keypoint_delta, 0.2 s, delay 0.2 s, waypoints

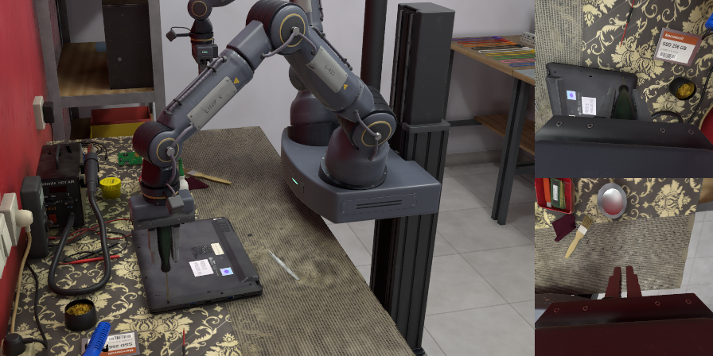R -186 515 1837, 0 100 0, -24 0 97, 8. L -187 621 1031, 0 100 -1, -94 0 -35, 26. Base. Camera 747, 0 41 91, 100 -1 0

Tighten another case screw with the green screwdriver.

R500500499501499497499499505 L500504499526500529474500475 B499500500
